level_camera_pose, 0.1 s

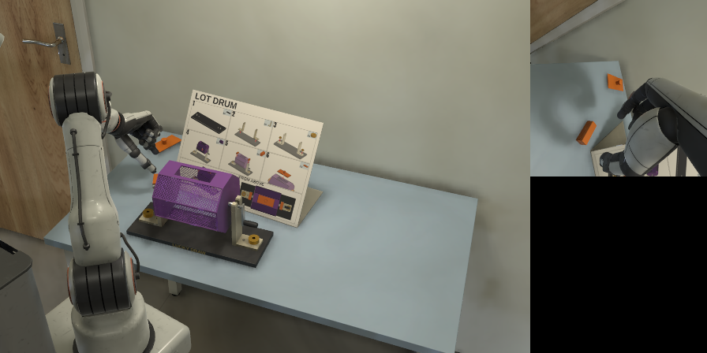R -325 1023 1534, 53 85 3, -7 1 100, 49, tips 22 18 176, 22 115 178, 9 62 105, -14 57 94, -31 55 85. Base. Camera 1116, 1 58 82, 100 -1 0
R419756633553585503493501600049t500500500i500500500m500500500r500500500l500500500 B500500500

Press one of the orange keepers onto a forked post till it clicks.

R419762633553585503493500600049l500500499
